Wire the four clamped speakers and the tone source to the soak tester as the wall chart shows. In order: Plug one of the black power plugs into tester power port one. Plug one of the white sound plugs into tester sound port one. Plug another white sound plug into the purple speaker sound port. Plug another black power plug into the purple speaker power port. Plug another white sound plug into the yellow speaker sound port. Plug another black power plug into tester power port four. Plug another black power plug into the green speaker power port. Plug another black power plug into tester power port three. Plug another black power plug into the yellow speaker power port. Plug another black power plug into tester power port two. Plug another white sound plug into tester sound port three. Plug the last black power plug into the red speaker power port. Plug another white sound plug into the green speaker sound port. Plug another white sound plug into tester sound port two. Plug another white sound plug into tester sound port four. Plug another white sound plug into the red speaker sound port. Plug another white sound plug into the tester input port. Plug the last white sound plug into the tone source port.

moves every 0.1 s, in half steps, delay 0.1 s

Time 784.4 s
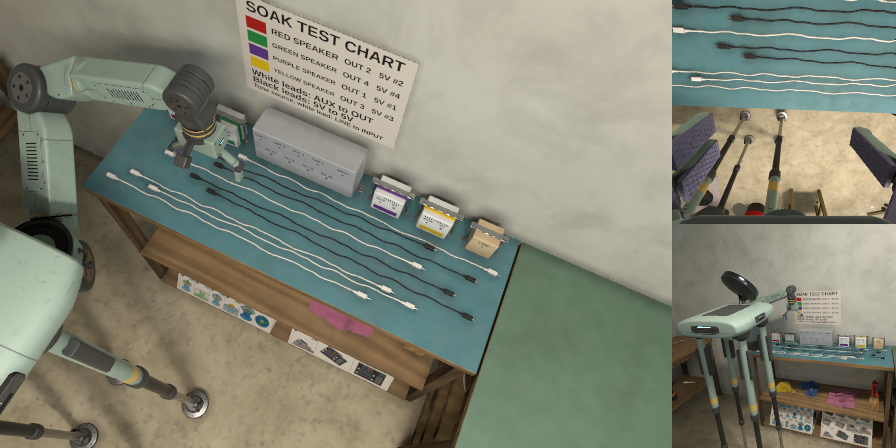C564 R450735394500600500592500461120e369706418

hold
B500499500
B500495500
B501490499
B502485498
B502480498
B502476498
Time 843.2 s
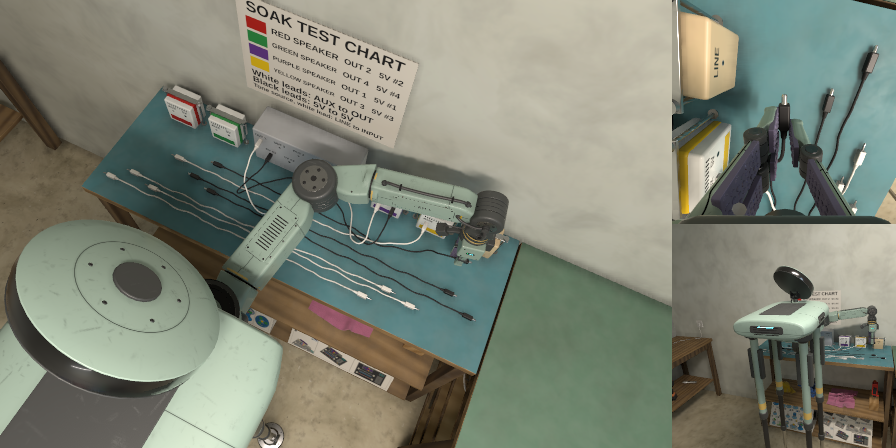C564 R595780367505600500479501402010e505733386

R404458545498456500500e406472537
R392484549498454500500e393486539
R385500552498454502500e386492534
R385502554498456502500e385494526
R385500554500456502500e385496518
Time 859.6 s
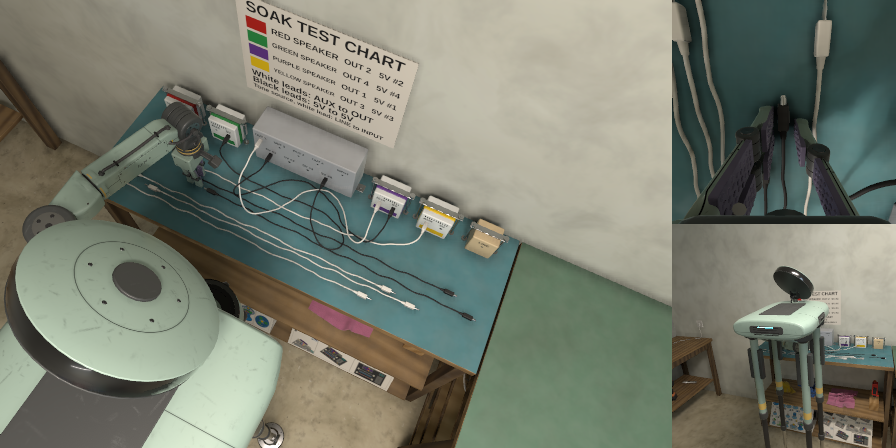C564 R426801428497600501543501590020e377736353

R500500500500500500480
hold
hold
hold
hold
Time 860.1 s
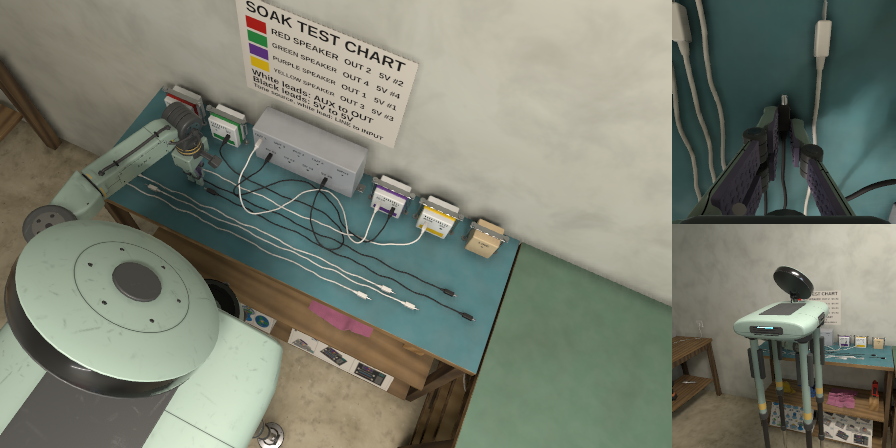C564 R426801428497600501543501590011e377736353

hold
hold
hold
hold
hold
R504480499
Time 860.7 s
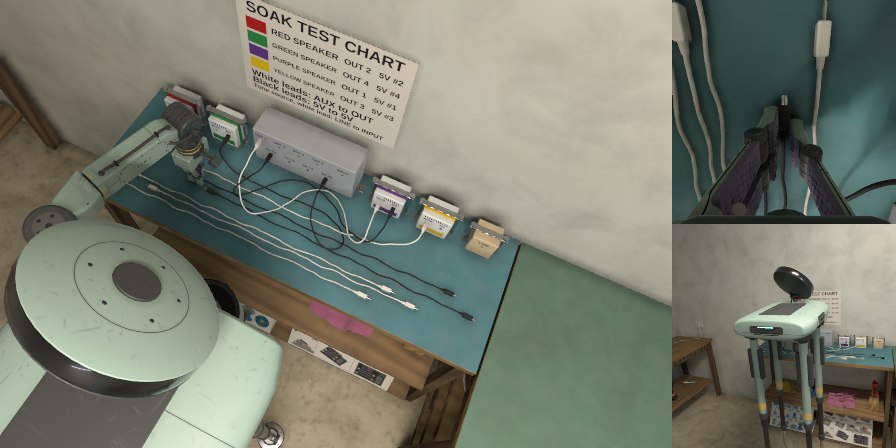C564 R426801428497600501543501590010e377736353

R510456497500502500500
R516432496500514500500
R523418494500530498500e510464500
R545408491500544500500e518458509
R573408487500556500500e524464523
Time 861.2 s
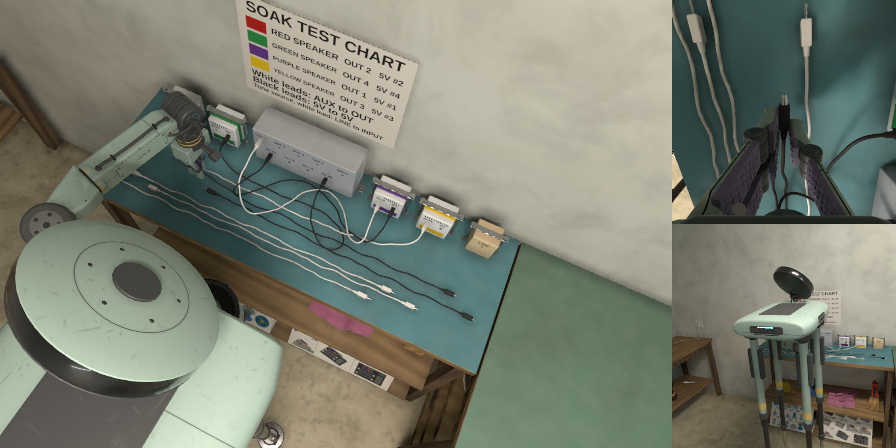C564 R429788427497600502552500586010e378730353

R597424483500562500500e532472538
R611446483500564500500e538480549
R623470481500568500500e544490560
R628490478500570500500e547502568
R626502479500570498500e553506569
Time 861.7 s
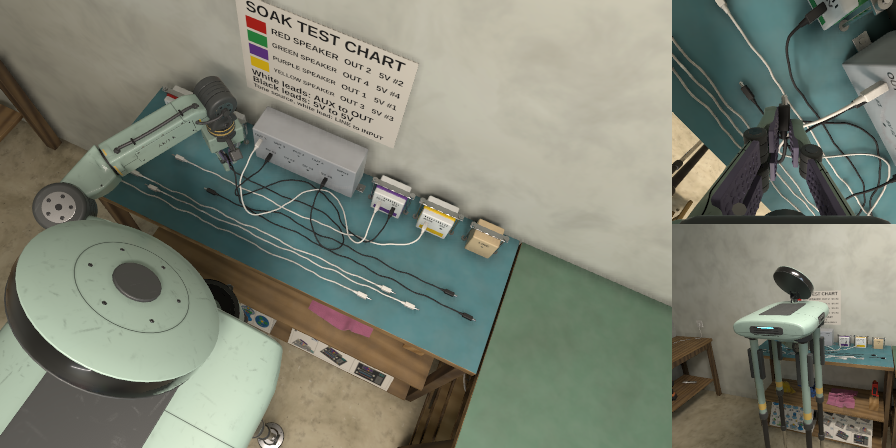C564 R455771422498600504589500545010e387723363

R626508479500570498500e557510570
R619526482500566498500e561518570
R609548483500562500500e559530566
R584570491500556500500e544540552
R555578500502546498500e528546536
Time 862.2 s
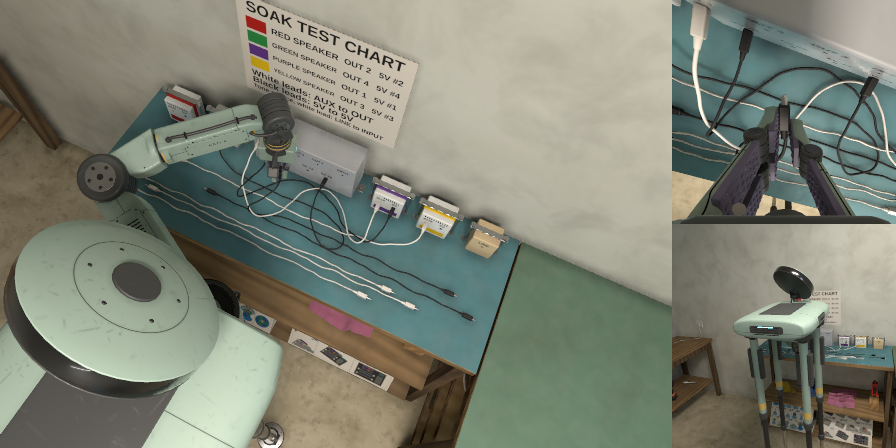C564 R487776416500600504599500484010e403727381

R534564509502532498500
R519536517500516498500
R514518524
R510510525
R506504515
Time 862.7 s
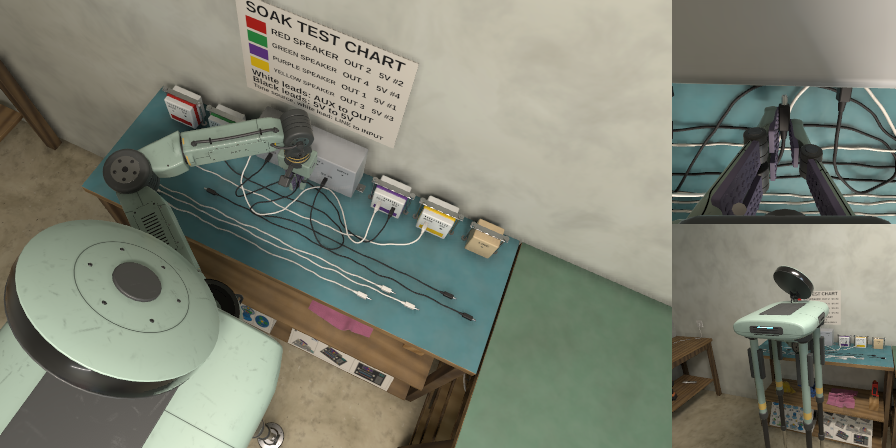C564 R496789419502600503592499460010e410735388

hold
R500500500502500500500
hold
hold
R500500502
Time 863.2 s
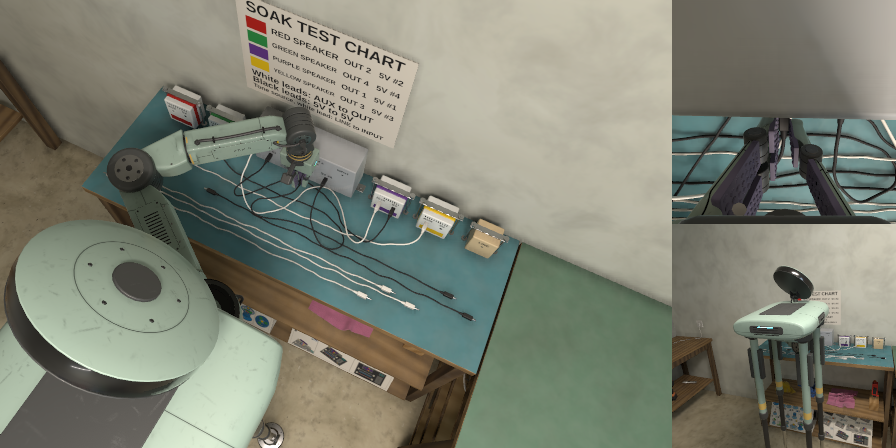C564 R497790421502600504592500460010e411736388

R501500504
R503500510
R504500514
R506498513
R505498509
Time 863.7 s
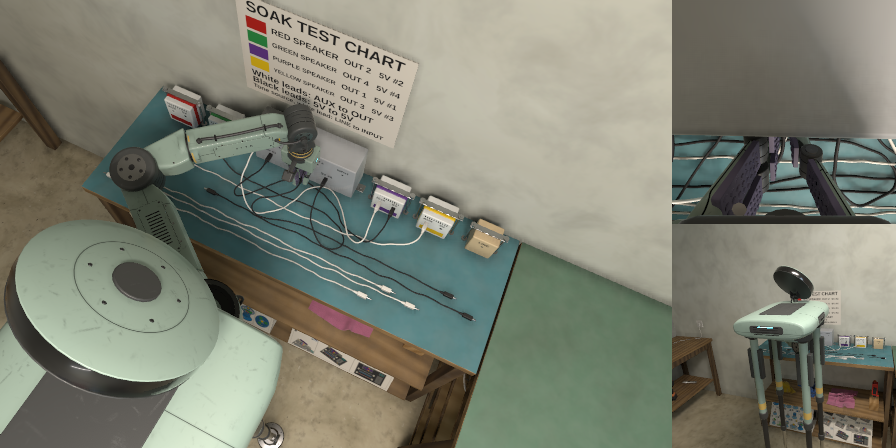C564 R498790423502600503591499460010e412736389

R506498511
R506498515
R507498517
R507498517
R507500517
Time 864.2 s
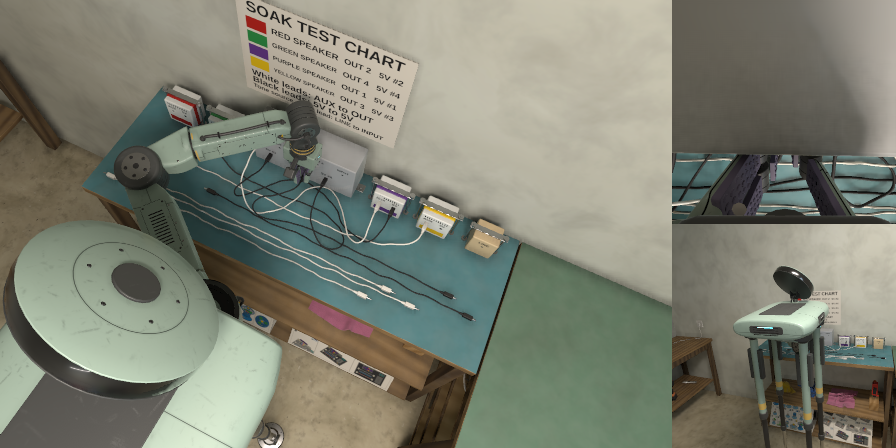C564 R498790424501600502591500460010e414736390

R504500512
R500500502e495490495
R497500496e491494493
Re493496495
R497498496
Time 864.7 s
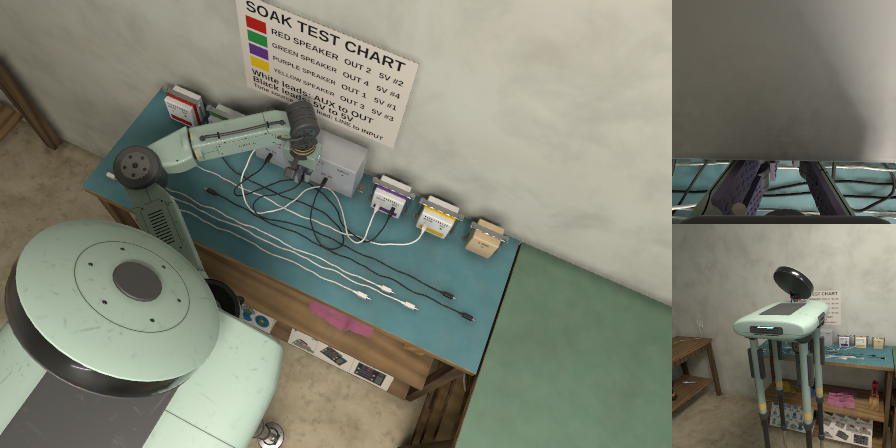C564 R499790425502600504592500460010e413735390

hold
hold
R497498496500500500510
hold
hold
hold
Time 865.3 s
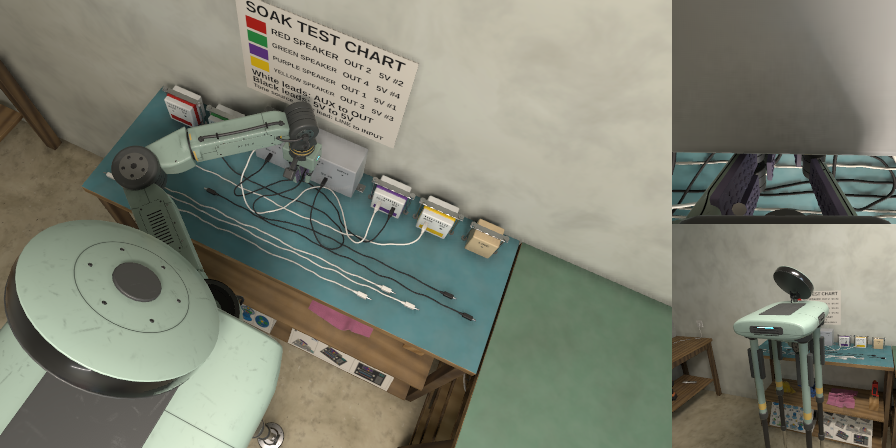C564 R498790425503600504592499460018e413735390

hold
hold
R499490496
R497472490
R500460474500504500532
R513460452500512500500
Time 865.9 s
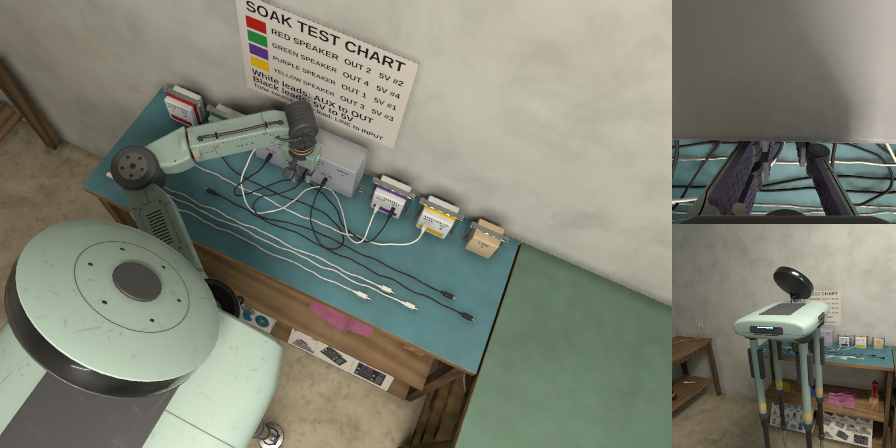C564 R498787424502600504592500460020e412734389

R541474435500524502500
R576490426498538502500e550488525
R602502424498548500500e574492535
R608504425498550500500e585498538
R606504427500550500500e595502536
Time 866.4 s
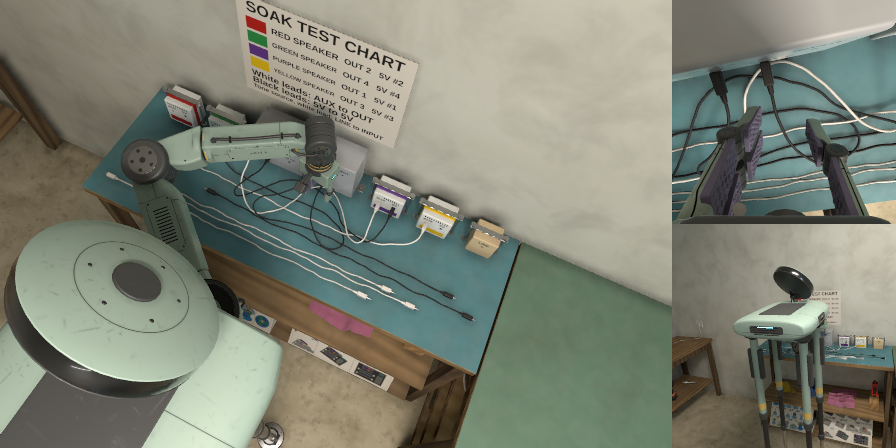C564 R512782407503600504578500437048e421731393

R610504425500550500500e604502533
R608504425498550500500e607502526
R606502425498550498500e610502518
R610504423500550498500e615504511
R608506423500550498500e618504502
